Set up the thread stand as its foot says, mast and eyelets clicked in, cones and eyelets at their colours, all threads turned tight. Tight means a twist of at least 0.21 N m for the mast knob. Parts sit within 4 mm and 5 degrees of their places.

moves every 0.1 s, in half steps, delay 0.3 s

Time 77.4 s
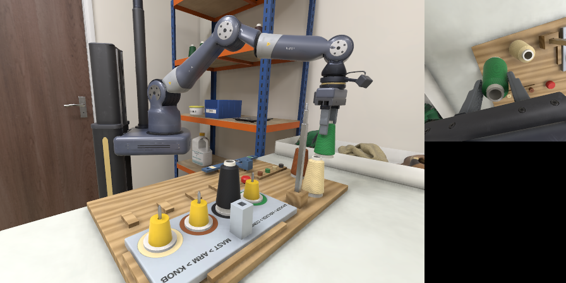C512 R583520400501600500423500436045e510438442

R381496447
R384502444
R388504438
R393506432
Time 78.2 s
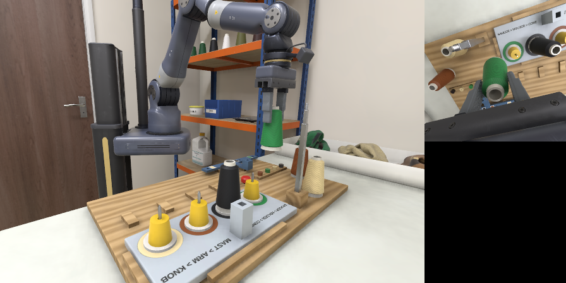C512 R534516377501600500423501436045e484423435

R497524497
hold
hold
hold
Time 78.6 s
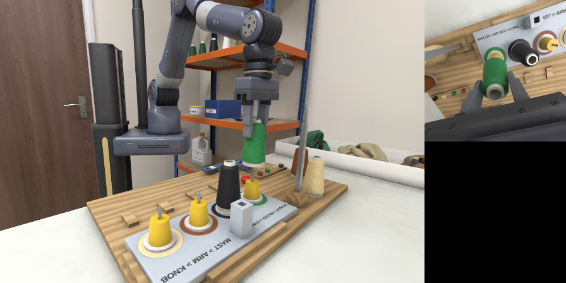C512 R526524370500600500423500436045e483426431

hold
hold
R501498502
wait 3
R501510502
R501520502
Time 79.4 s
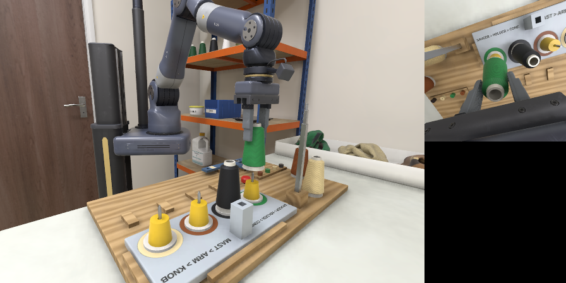C512 R526524370500600500423500436045e483426431

R501522502
R498522501
R498530501
R498538501
R500550500
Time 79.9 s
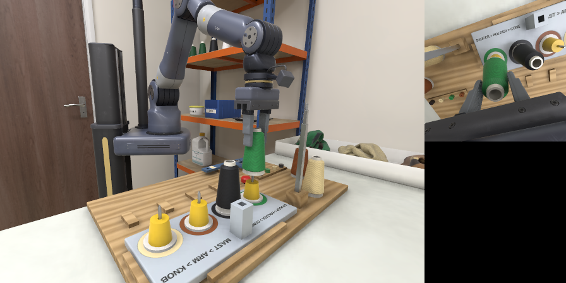C512 R526529370500600500423500436045e484427429

R501556502
R499546503
R499528503500500500500
R498512501
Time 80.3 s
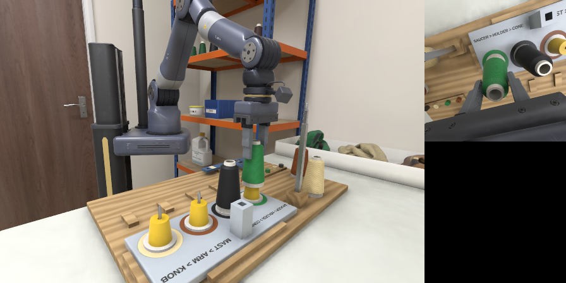C512 R526539370500600500423500436045e487432426

hold
hold
R498500501500500500512
hold
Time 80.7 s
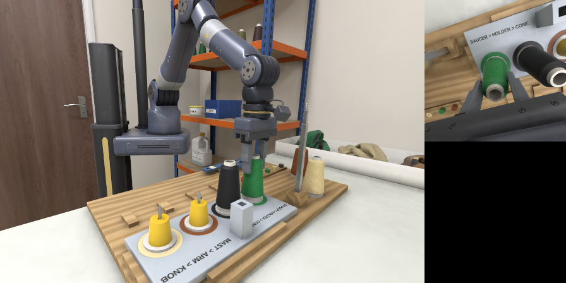C512 R526544370500600500423500436045e488433424

hold
hold
R501488502
R501472502
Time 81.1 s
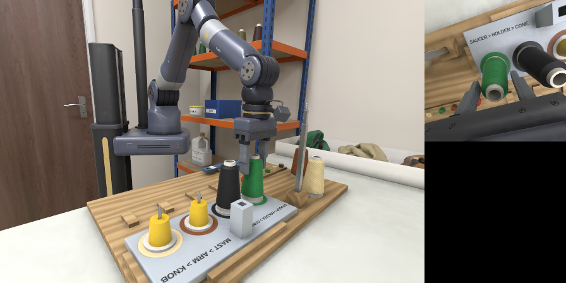C512 R526544370500600500423500436057e488433424

R501452502
R500432500
R504426505500500500503
R511430513
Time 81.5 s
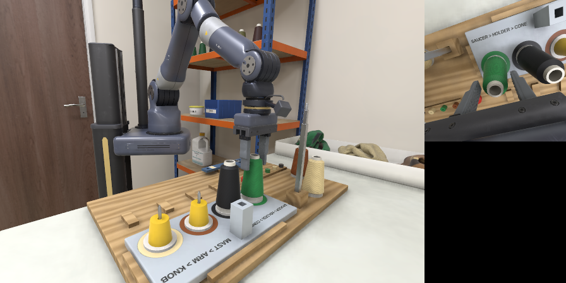C512 R526539370500600500423500436057e487431426

R529450530
R550482552
R569504574
R581510589
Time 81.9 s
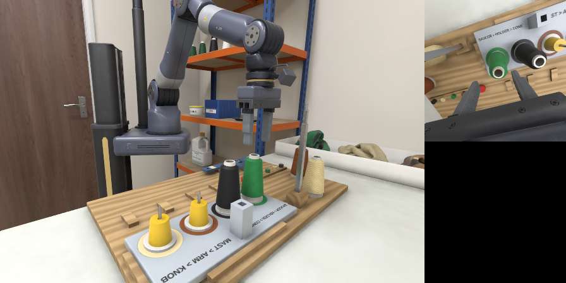C512 R529525373500600500423500436060e485426432

R590510594
R594512595
R596512590
R597510587
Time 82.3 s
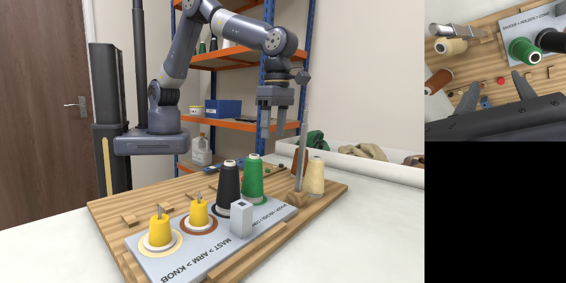C512 R547526391500600500423500436060e492425440

R595512581
R591516575
R574520559
R544526537500500500500
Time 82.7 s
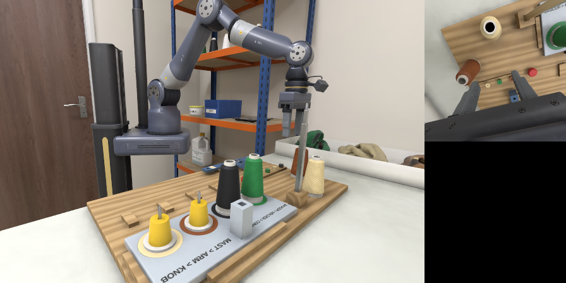C512 R568529410500600500423500436060e504430447

R517522517
hold
hold
R497498499
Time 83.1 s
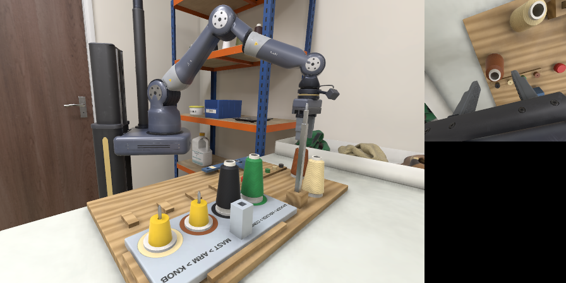C512 R579534419499600500423499436060e512436450

hold
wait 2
R497498499
hold
hold
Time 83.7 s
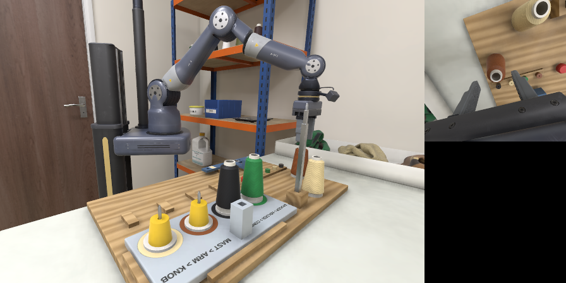C512 R579534419500600500423500436060e512436450

hold
R494518502
R493536503
R495548504
R498552501
R498548501
R498534501
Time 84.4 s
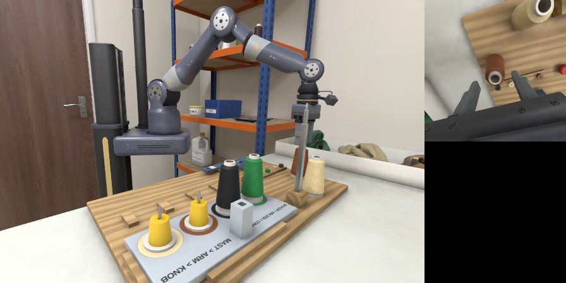C512 R578539419500600500423500436060e513438449

R498518501
hold
hold
R498498501500500500480
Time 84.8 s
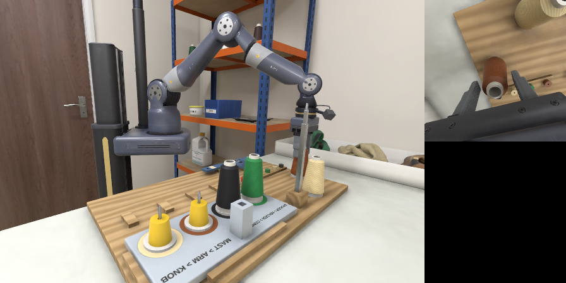C512 R578549419500600500423500436060e516442448

hold
hold
hold
hold
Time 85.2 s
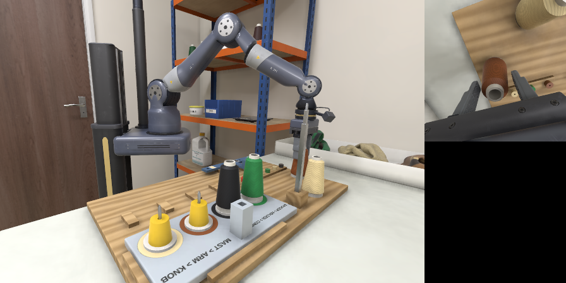C512 R578549419500600500423500436053e516442448

hold
R498498501502500499495
hold
R498498501500500500500
hold
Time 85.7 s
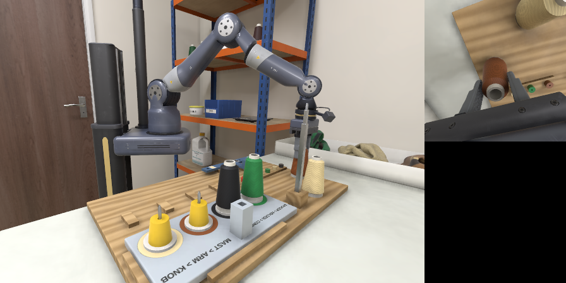C512 R578549419500600500423500436045e516442448

hold
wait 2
R496476500
R492450495
R475424480
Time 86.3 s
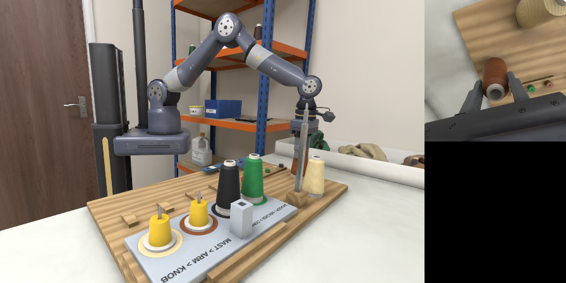C512 R578549419500600500423500436045e516442448

R455412461
R432420440
R416436425
R409446419
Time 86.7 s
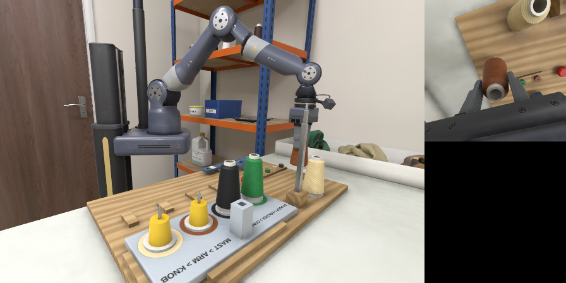C512 R573535415500600500423500436045e509434448

R409448419
R407446420
R407444418
R409448419
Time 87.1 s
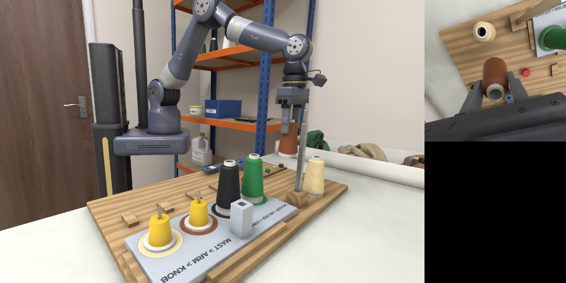C512 R555522398500600501423500436045e495425443

R409454419
R403464415
R403476415
R403486415
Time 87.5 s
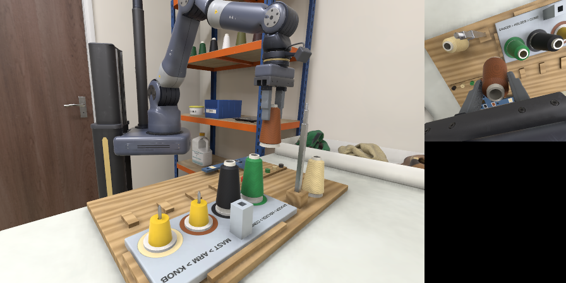C512 R534511380500600501423500436045e484421439

R403496415499500498500
R403508413
R404522417
R416546427
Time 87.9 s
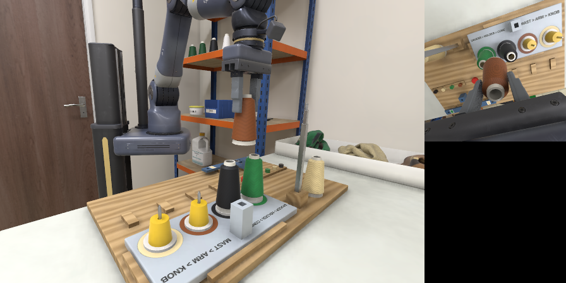C512 R513508361501600501423501436045e475422431

R436566443
R462566467
R488550490
R498528501
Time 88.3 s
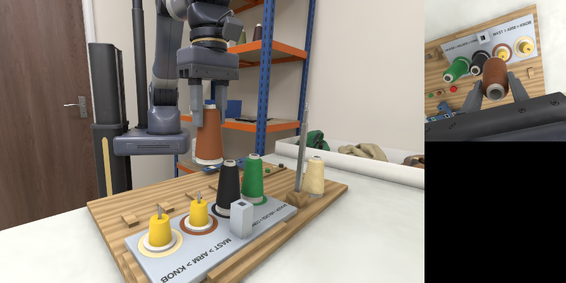C512 R495518344501600501423501436045e470430419

R501508502
hold
hold
hold
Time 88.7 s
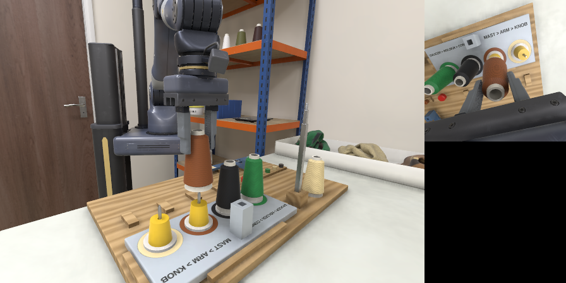C512 R493525343501600500423501436045e469432416

hold
R502496506
hold
R501498504
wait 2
R500508500499500503500
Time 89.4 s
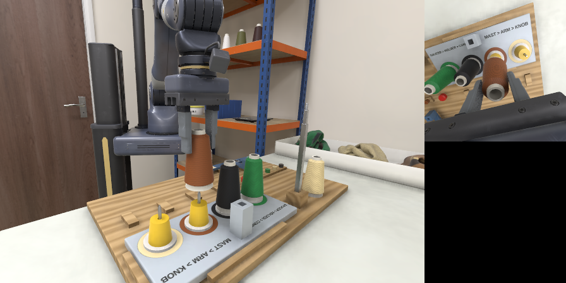C512 R493525343501600500423501436045e470432416

R500518500498500505500
R501522502
R501522502
R500528500
R500538500
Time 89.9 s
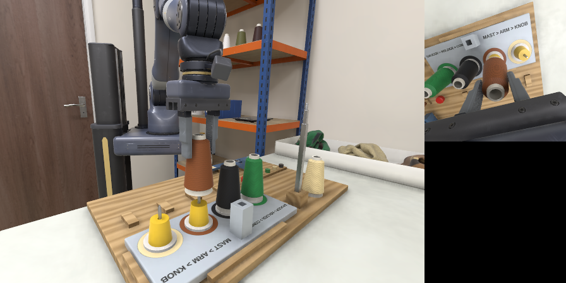C512 R493528343498600500423498436045e471433416

R501550502
R499556503
R499544503
R499526503
